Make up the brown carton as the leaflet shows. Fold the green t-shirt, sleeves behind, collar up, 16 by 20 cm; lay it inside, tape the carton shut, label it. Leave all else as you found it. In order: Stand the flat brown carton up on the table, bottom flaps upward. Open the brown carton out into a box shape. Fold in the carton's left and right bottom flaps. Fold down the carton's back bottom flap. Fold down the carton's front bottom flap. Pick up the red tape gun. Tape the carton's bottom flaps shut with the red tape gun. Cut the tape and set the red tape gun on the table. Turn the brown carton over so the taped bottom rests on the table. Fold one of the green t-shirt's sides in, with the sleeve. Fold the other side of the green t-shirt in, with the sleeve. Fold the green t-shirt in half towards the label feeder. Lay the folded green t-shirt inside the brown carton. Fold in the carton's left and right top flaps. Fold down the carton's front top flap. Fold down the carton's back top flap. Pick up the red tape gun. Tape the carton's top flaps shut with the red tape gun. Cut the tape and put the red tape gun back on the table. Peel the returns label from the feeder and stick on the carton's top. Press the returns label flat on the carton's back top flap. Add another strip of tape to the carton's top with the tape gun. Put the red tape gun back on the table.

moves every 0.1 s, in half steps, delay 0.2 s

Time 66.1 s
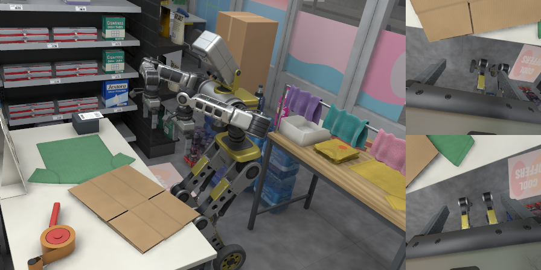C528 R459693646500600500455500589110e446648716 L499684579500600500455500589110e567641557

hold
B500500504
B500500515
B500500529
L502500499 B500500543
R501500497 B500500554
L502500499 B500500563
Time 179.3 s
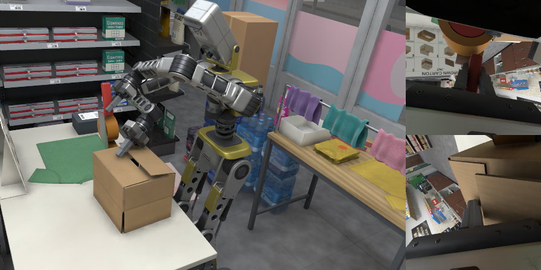C528 R442683548452556433547581535000e437658650 L422655586447562443557476421022e494597565

L503486496
L503488496
L501488497
L501486497
L503486496
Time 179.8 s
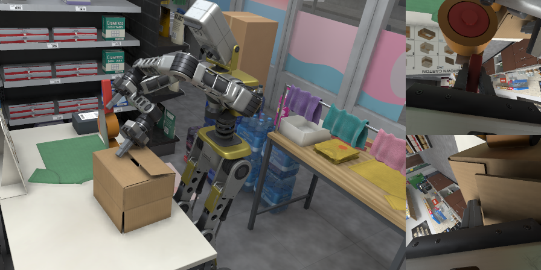C528 R442683548452556433547581535000e437658650 L422652586447562443557476421022e495596565

L503486496
L503486496
L501486497
L502486495
L503488496
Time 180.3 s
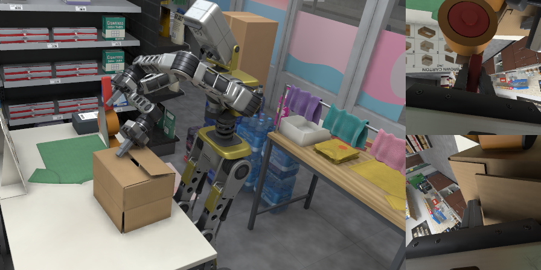C528 R442683548452556433547581535000e437658650 L422649586447562443557476421022e496594565

hold
hold
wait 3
R504508503
R505508504
R507508505
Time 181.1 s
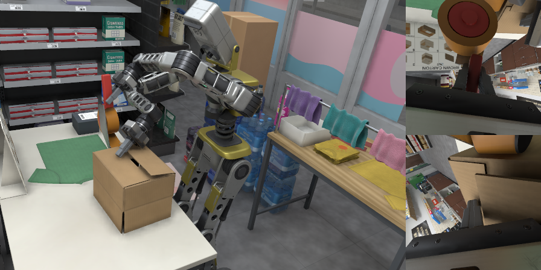C528 R442683548452556433547581535000e437658650 L422647586447562443557476421022e496594565

R505508506
R506508508
R506508508 L501498497
R506506508
R505506506
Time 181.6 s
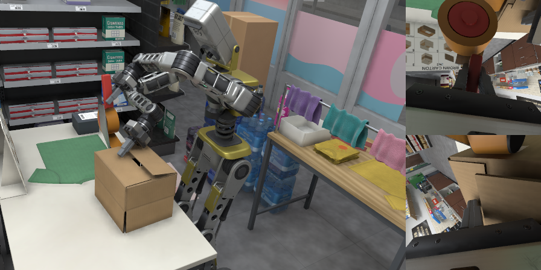C528 R443684549452556433547581534000e437658650 L422647586447562443557476421022e496594565

R505506506
R506506508
R506506508
R506506508
hold
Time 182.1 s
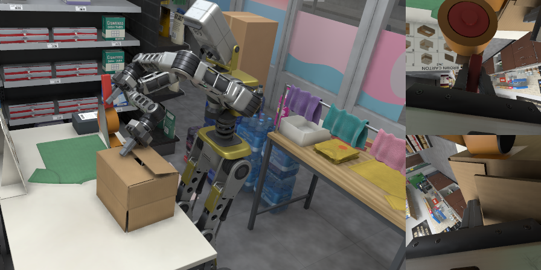C528 R445683550452556433547581534000e437659651 L422647586447562442557476422022e496594565

L501498497496500497500
hold
hold
hold
R498506501e496490497 L502496499
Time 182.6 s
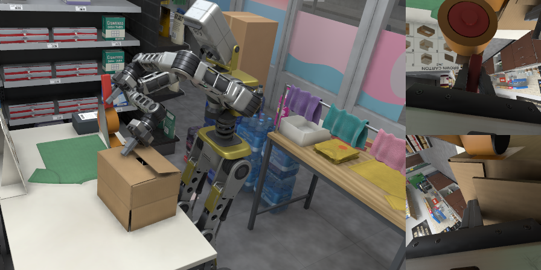C528 R446683551452556433547581534000e437659651 L422647586448563442557476422022e496594565

R495506498499500503500e492480497 L502494499
R492506497497500504500e493482499 L504494498
R492508497497502504500e495484498 L503494496
R492508497e495482498 L501492497
R492508497499500503500e495482498 L501492497
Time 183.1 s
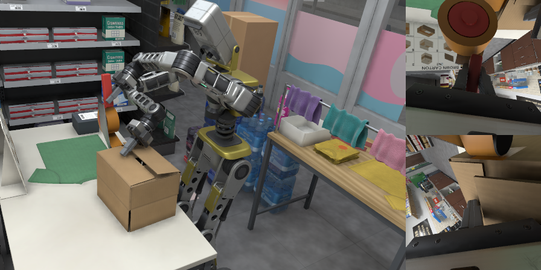C528 R445683550451554432545583533000e436654650 L422646586447562442557476422022e497594565

R492506497497500504500e495482498 L502494499
R492506497497500504500e495480496 L502494499
R492506497497500504500e495478496 L501492497
R492508497497502504500e497480495 L501492497
R492508497497502504500e497480495 L501492497
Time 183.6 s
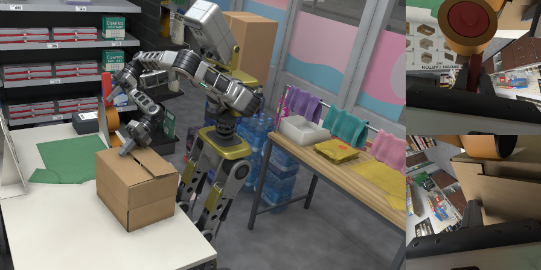C528 R444683549450552431543584532000e434648649 L422645586447562442557476422022e497593565

R492508497497500504500e497478495 L502494499
R491508496497500504500e499482494 L502494499
R491506496497500504500e498482496 L501494497
Re499490498 L501496497
R496508500
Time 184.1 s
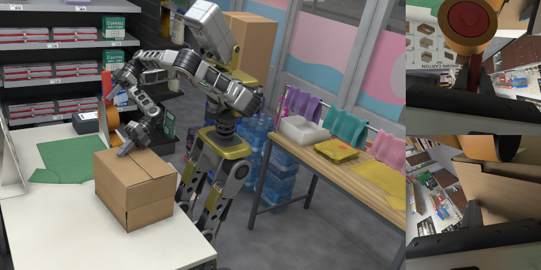C528 R442683548448549430541586530000e434642647 L422644586447562442557476422022e497592565

hold
hold
hold
L501490493500496500500
L500480487503492501500
L502480486504494503500
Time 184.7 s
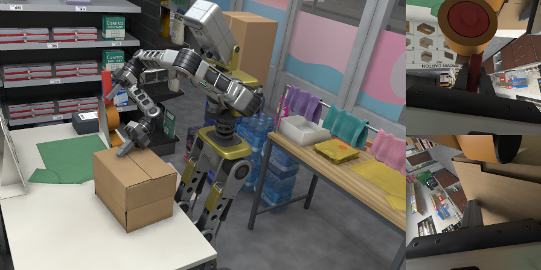C528 R442683548448549430541586530000e434641647 L422643586448562442558476422022e497592565

L505484488505498506500
L508486489505500506500
L510486488505500504500
L510488488505500504500
L509490486506500504500
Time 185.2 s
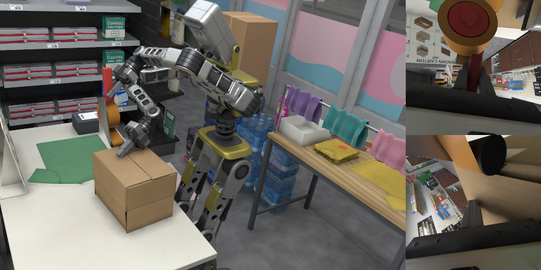C528 R442683548448549430541586530000e434641647 L424638582447563443561482423022e500590561

L509492486506500504500
L509492486505500504500
L509494486505500504500
L511496487506500504500
L511498486506500504500
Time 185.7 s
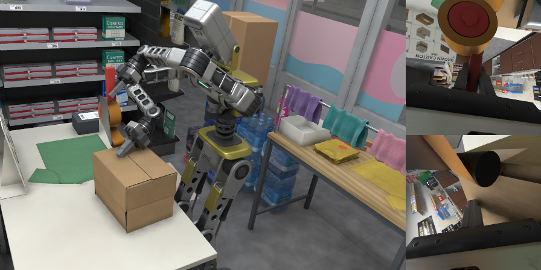C528 R442683548448549430541586530000e434641647 L427636578445564447562488422022e504588554

L509498486505500504500
L510498488505500504500
L508498489505500504500
L508498489504500503500
L508498489504500503500e512494489
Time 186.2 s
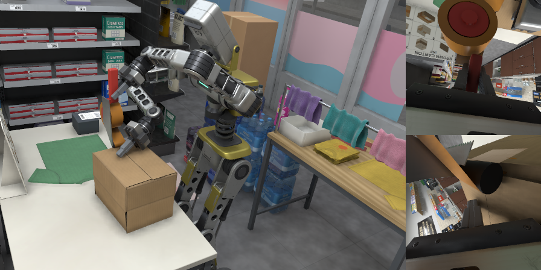C528 R442683548448549430541586530000e434641647 L430636575442564450562495422022e508588548

Le509494495
hold
hold
hold
L500500500
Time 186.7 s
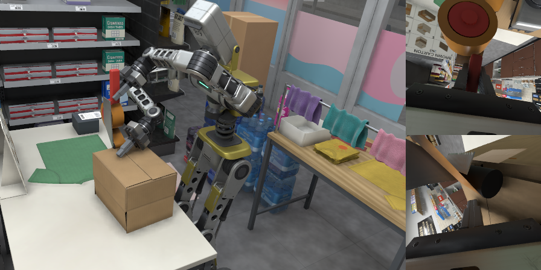C528 R442683548448549430541586530000e434641647 L431636573441564451562496422022e509588547

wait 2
R496502502 L499502498
R496498502 L499504498
R498490501
R497484499
R499480498498500501500
R505482502
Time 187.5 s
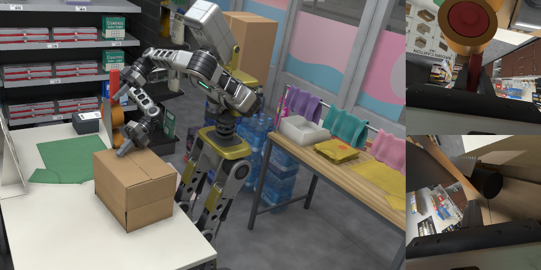C528 R442682548448549430541586530000e433640647 L431636573441564450562496422022e509588547

R528492519504500498500
R554500540504500495500
R565504548506500495500
R567506547506498495500e504500494
R567508547506498495500e504500491
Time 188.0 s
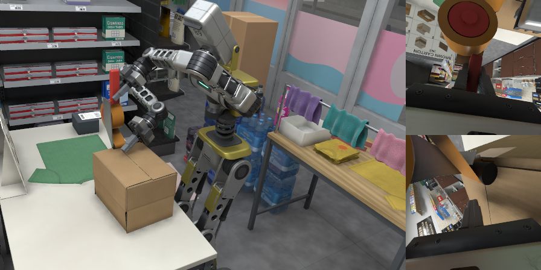C528 R450680554449551431542585532000e433640648 L431636573441564450562496422022e509588547

R561508545506500495500
R539512527
R514516509
R500518500
R499514498
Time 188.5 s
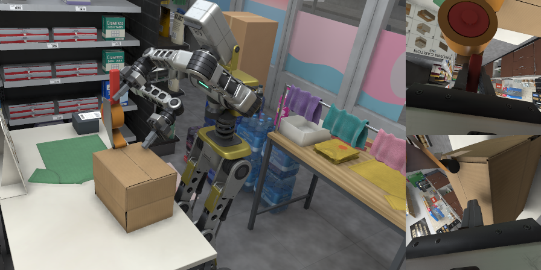C528 R464682565452556433545582536000e434641646 L431636573441564450562496421022e509588547

R499510498
hold
hold
L508502489505500502500
L517500476509500504500
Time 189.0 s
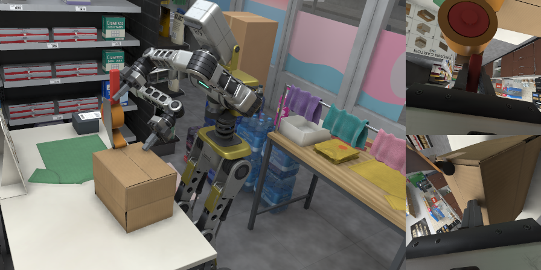C528 R464684565451556433545582535000e435642646 L431636573441564450562496422022e509587547

L522500468510500506500
L522500468510500506500
L526500464510498506500
L530502458510498506500
L531502455510500506500
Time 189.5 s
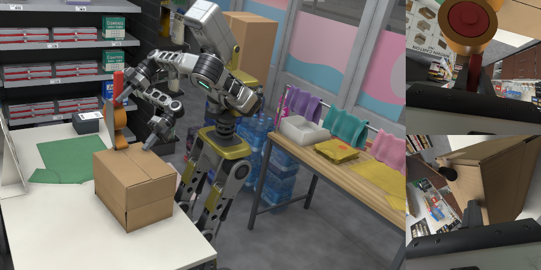C528 R464684565451556433545582535000e435642646 L436636567438564455562504421022e518588537

L531502455510500506500
L533502454510500506500e555512458
L533502454510500506500e559512461
L533502454510500506500
L534502456510500506500
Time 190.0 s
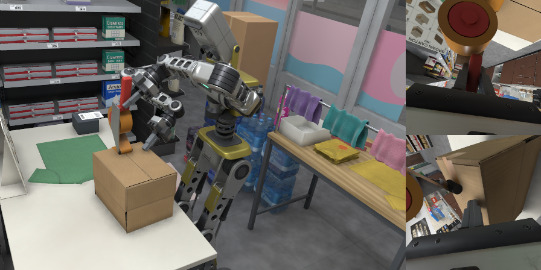C528 R464684565451556433545582535000e434642646 L445635556434563460561515422022e532592525

L532502457507498505500
L532502457506498504500
L531504455506500504500
L532504457507500505500
L532504457507500505500
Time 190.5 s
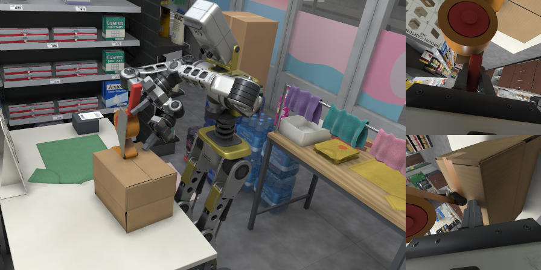C528 R464684565451556433545582535000e435642646 L454635544430562465560524424022e549599516

L530504458507500505500e561528487
L530504458506500504500
L532504457506500504500
L532504457507498505500
L530504458507498505500
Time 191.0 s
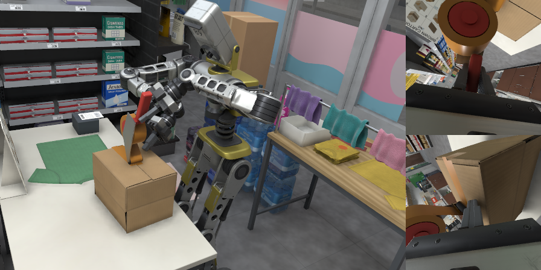C528 R464684565451556433545582535000e435642646 L462636533426560469558533426022e566608512

L531504455507500505500
L534506453507500505500
L534506453507500505500
L534508453509500504500
L533508451509498504500
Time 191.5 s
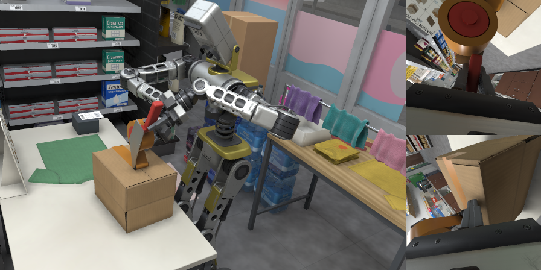C528 R464684565451556433545582535000e434642646 L472637521423558474556542429022e583620513

L533508451507498505500
L534508453507500505500
L532508457507500505500
L519504472
hold
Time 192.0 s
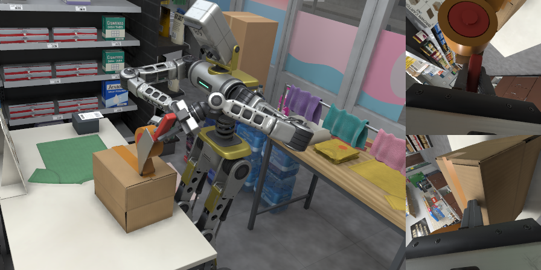C528 R464684565451556433545582535000e434642646 L482639509419555479553552433022e596630518

hold
hold
L513510482508500507500
L528520463518500513500e535538525
R499510498 L534526453522500516500
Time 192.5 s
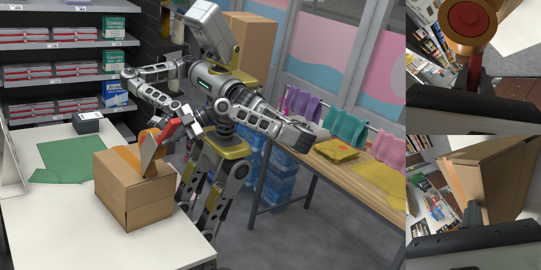C528 R464684565451556433545582535000e435642646 L483639507418554480552554434022e598632519

L531524455519500515500
L526524462517498511500
R500510500 L522522468514498511500
L521522471514500511500
L521524471514500511500
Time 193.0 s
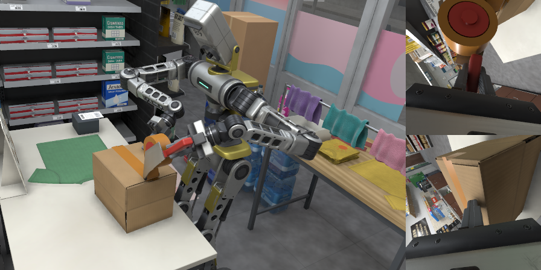C528 R464684565451556433545582535000e434642646 L492645496411543490542574447022e607641526

L517522476511500508500e508520512
L514518479508500507500e505520509
L513518482507500505500e504514507
L512520480510498506500e504514507
L513528477511498508500e502518508
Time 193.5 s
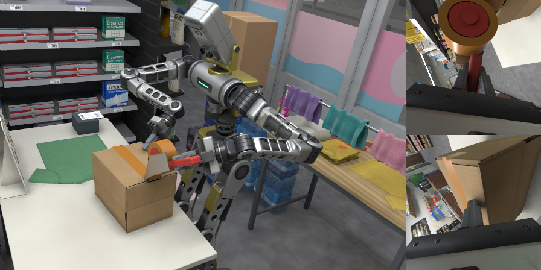C528 R464684565451555433545582535000e435642646 L497650490406535495533584457022e609646529

L517534476512500510500e500524509
L516538478511500508500
L510538484507500505500
L504542491503500501500
L503546496498500496500
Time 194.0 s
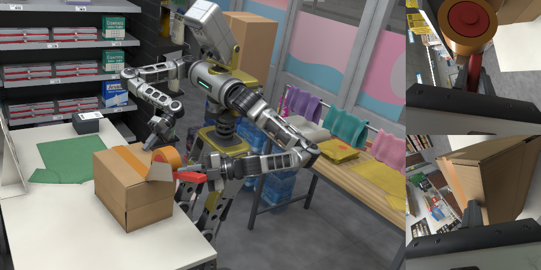C528 R464684565451555433545582535000e435642646 L501658484403524499523593470022e608653532

L498552501
R499510498 L498554501
L498558501
L500556500e496508500
L500556500e497504499
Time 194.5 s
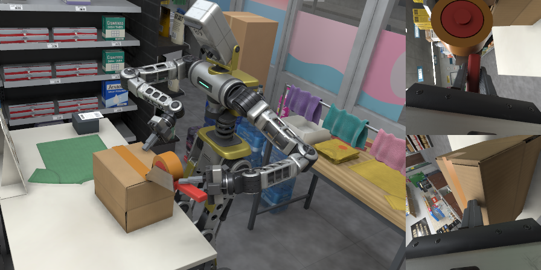C528 R464684565451555433545582535000e435642646 L502667483402519499519595475027e608657533

L500554500e503474487
L500540500e505462484
hold
L500516500
hold
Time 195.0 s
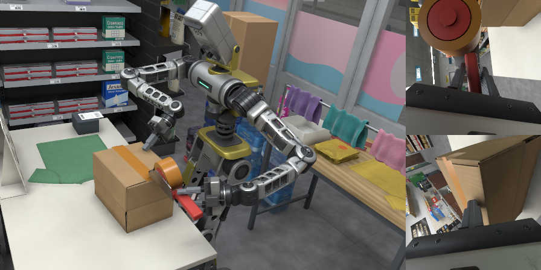C528 R464684565451556433545582535000e435642646 L502676483402518500518596477032e607657533

L500514500
L500504500
L498494501
L496488502
L498484501
L498480501
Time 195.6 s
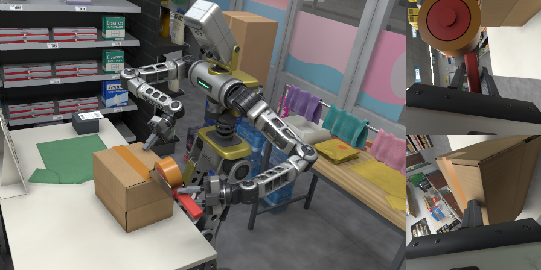C528 R464684565451556433545582535000e435642646 L501675484402521499521594474032e608654532

L496476502
L495478503
L496478505
L496478505495500498500
L494480505
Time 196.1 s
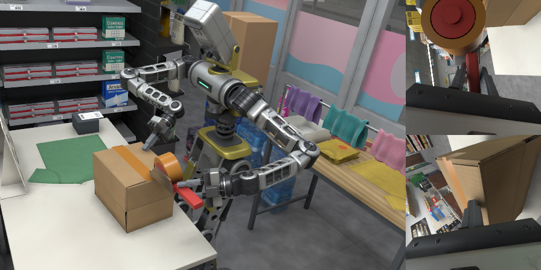C528 R464684565451556433545582535000e435642646 L501668485403523500523593472029e609651531

L493478504495500496500
L493480504495500496500
L492478506
L493478508494500496500
L493478508
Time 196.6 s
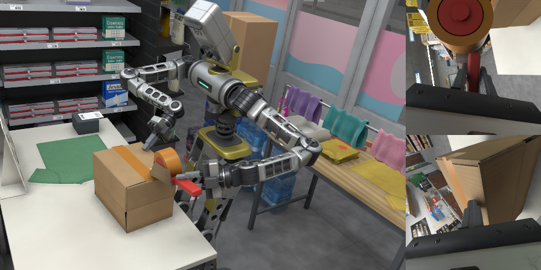C528 R464684565451556433545582535000e435642646 L499662486403525500524593470025e610647531

L493480508
L490480507495500496500
L490482507494500496500
L496490505495498498500
L500496500
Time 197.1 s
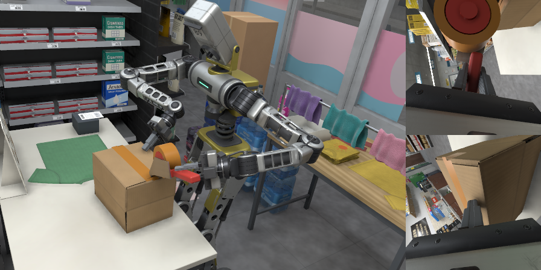C528 R464684565451555433545582535000e435642646 L497656489404527499526591467022e610644530

hold
L499500498
hold
L506494499496494502500
L513490500494486505500e518514522
L518488500494484505500
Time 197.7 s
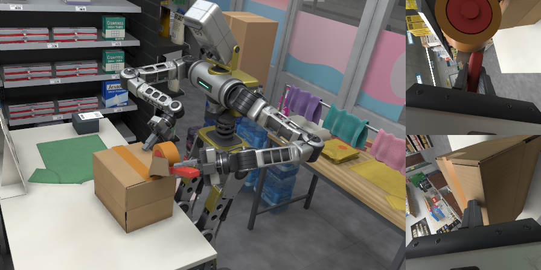C528 R464684565451556433545582535000e435642646 L497655489404527497527590466022e611644531

L517486498495484507500
L512492485
L510500470
L509506469501500502500
L511512478504498503500
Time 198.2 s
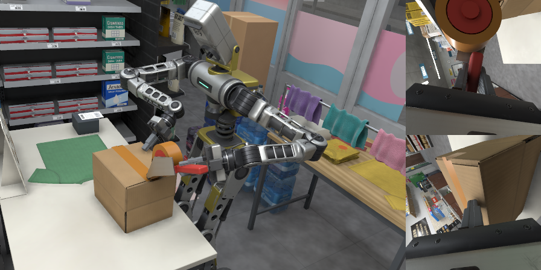C528 R464684565451555433545582535000e435642646 L501653487404523484528589464022e614646535

L512518485
L510524488505500504500
L504526494507500505500
L499526498507500505500
L496520505
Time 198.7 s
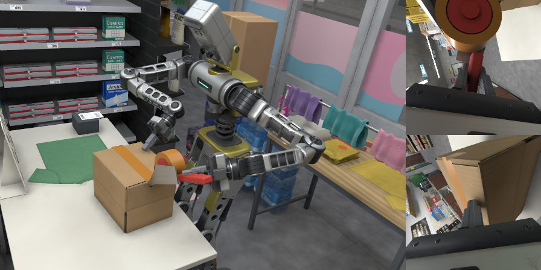C528 R464684565451555433545582535000e435642646 L504658482404522484526590466022e613649535

L495512507
L496506506
hold
hold
hold
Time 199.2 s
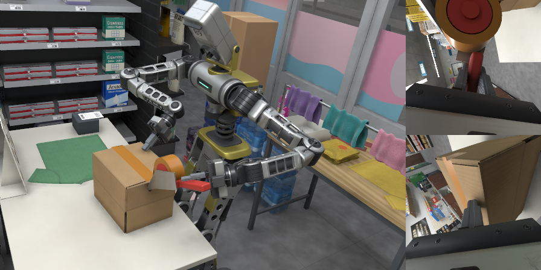C528 R464684565451555433545582535000e435642646 L504662482404522484526591466022e613651536

L497506504e497514504
L496514506
L496520506
L496524505
L496526505
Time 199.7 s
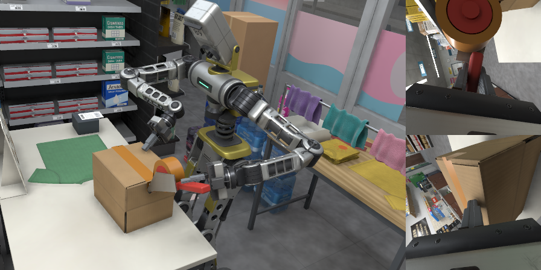C528 R464684565451555433545582535000e435642646 L504665483404522484526590466022e613652536

L496526505
L498526505
L498526505
L496526505
L496524505
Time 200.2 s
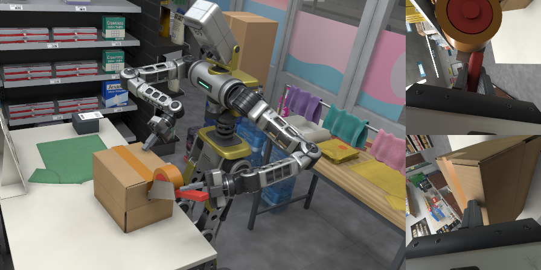C528 R464684565451555433545582535000e435642646 L504673483404522484526590466022e612656537

L496514506
L496504506
hold
hold
L492488511500502500500
L489478517495502494500
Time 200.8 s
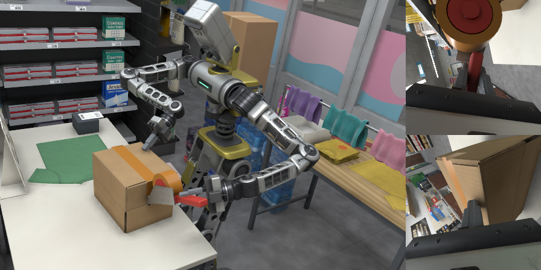C528 R464684565451555433545582535000e435642646 L503677483404522484526590466022e611658538

L486472521492500493500
L485472519490500494500e506464490
L483474520492502493500e503462487
L484474522491502491500e500458487
L484474522489500492500e498458487
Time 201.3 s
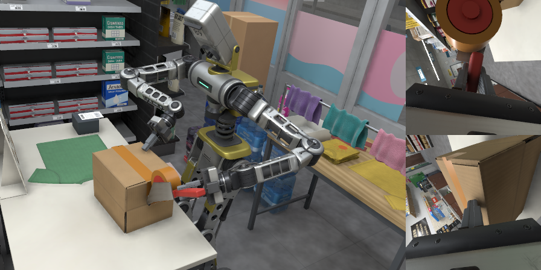C528 R464684565451555433545582535000e435642646 L501672486406528481534583456022e613647534

L484474522489500492500e499458489
L482476523489502492500
L481478523489502492500
L481478523489500492500
L482480523492500493500
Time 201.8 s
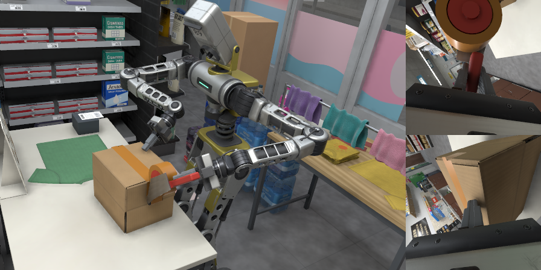C528 R464684565451555433545582535000e435642646 L497666491409536477542572446022e612635531

R502510499503498496500 L484488517497500499500
hold
hold
hold
L492502511506502504500
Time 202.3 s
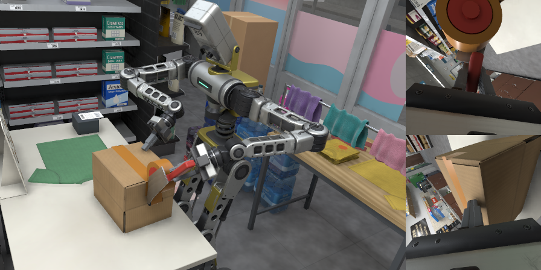C528 R463684565451556433545582536000e434642646 L495663493412539473547564440022e611633530

L491504514
R502512499 L489506514
L489508514505500502500
L491512514
L494518510508502503500
R504512495 L495522507
